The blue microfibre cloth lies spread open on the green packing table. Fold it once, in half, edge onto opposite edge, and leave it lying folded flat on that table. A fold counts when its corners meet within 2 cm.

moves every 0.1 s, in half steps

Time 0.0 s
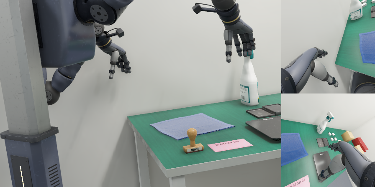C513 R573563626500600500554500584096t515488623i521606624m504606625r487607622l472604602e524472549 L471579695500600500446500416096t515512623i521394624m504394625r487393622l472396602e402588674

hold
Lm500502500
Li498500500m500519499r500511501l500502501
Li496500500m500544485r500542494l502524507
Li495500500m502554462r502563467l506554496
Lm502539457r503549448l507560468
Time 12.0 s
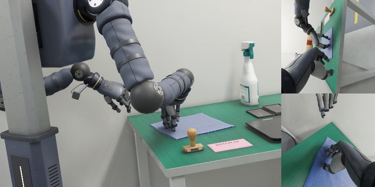C513 R515627653500600501462499592030t515524624i521568625m504569625r488570622l472572609e497575559 L472612673529585544413504549017t515476625i515431625m506456574r490460566l478461560e362590672

R500502500
R505488505m500501500
R511472515
R515472524
R508488516
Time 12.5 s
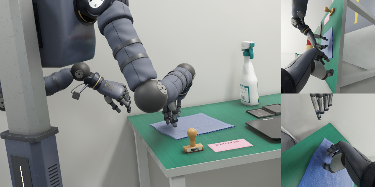C513 R517623656500600501462499592030t515525625i521570626m504570625r488570622l472572609e501575561 L472612674528585544413504549017t515476625i515431625m506456574r490460566l478461560e362590672

R503498505
hold
R498500500
R491502496
R482504490
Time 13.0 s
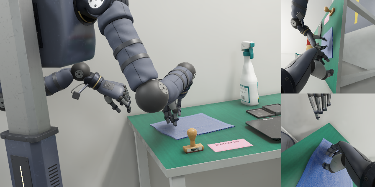C513 R517623657499600501462499592030t515525625i521570626m504570625r488570622l472572609e501575562 L472612674528585544413504549017t515476625i515431625m506456574r490460566l478461560e362590672

R480512487
R484522490
R489522493
R496516499
R500508500
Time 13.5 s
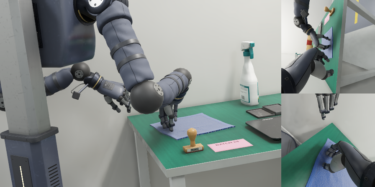C513 R513627654500600501462499592030t515525625i521570626m504570625r488570622l472572609e497575559 L472612673529585544413504549017t515476625i515431625m506456574r490460566l478461560e362590672

R500504500t500500499
R491504502500504500500
R479504503500510500500
R462504505500514500500i500501500
R451504507500518502500
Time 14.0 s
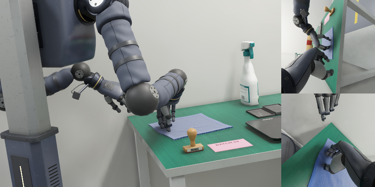C513 R509627655500600502468499595030t514523624i521568625m504569625r488570622l472572609e492576559 L472612673528585544413504549017t515476625i515431625m506456574r490460566l478461560e362590672

R454504506500518502500t502501500
R462502503500514500500
R479496503 L502500500
R493486503t503501501e490504506 L506500501
R508470510i501501500 L510500502
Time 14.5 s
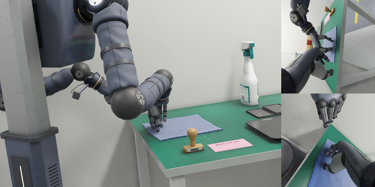C513 R501626656500600502477498597030t515524624i521570625m504570625r488570622l472572609e483578559 L472612674529585544413504549017t515476625i515431625m506456574r490460566l478461560e362590672

R520458519t500501500 L514500503
R535458533498500500500t499500500 L518502504
R550462549496500499500i500499500 L521504505
R562472560 L525504506
R571482566496500501500e561516582 L529504509
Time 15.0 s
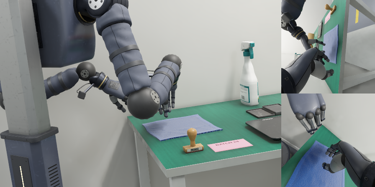C513 R513615667500600500477500597030t516524625i522569625m504570625r488570622l472572609e496582571 L477613675528585544413504549017t515476625i515431625m506456574r490460566l478461560e367591673

R572492568e556512585 L533506508
R570498568498498500500e553504582 L535508508
R569506565497498497500 L539510509
R565512563 L541512510
R556514552 L537514507
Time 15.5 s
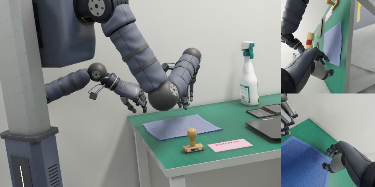C513 R532616685501600496476504597030t515524625i522569625m504570625r488570622l472572609e510583594 L488615677528585544413504549017t515476625i515431625m506456574r490460566l478461560e377591674

R542512541498500500500 L529516507
R529510527 L518514504
R518508519 L508512502
R510504511
hold
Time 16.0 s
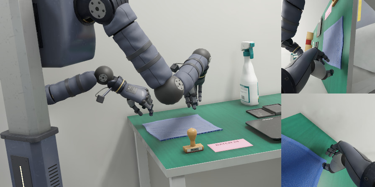C513 R540618693501600495476505597030t515524625i522569625m504570625r488570622l472572609e515581602 L492619678528585544413504549017t515476625i515431625m506456574r490460566l478461560e381591674

hold
R506512501500498498500 L503514495500498500500
R512526503 L506526491
R512534503500496500500 L506534491500496500500
R508536502 L503536495500496500500
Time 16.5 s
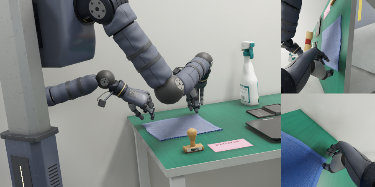C513 R542622693501600495475505597030t515524625i522569625m504570625r488570622l472572609e515581603 L493622677528585545412504548017t515476625i515431625m506456574r490460566l478461560e382591672

R502528500500496500500 L500528498
R500518500 L500516500500498500500
L500508500
Ri499501500
hold
hold
